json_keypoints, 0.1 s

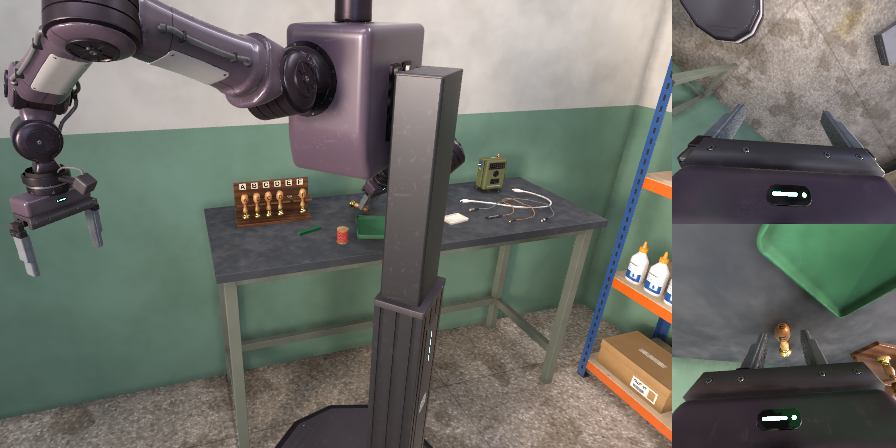R 263 -595 33, 48 -14 -87, 29 96 1, 47. L 382 447 283, 0 0 -100, 0 100 0, 110. Base. Camera -372 871 684, 42 -81 -42, -88 -47 2
{"right": {"points": [205.0, -577.6, 136.5, 252.8, -626.6, 32.5, 272.5, -562.8, 32.9]}, "left": {"points": [382.1, 447.0, 402.8, 381.9, 511.8, 282.7, 381.8, 381.8, 282.9]}, "base": [0.0, 0.0, 0.000]}

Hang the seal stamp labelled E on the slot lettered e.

{"right": {"points": [211.4, -580.9, 125.1, 259.0, -630.1, 21.0, 278.8, -566.2, 21.3]}, "left": {"points": [382.2, 446.8, 402.8, 381.9, 511.7, 282.8, 381.9, 381.7, 282.9]}}
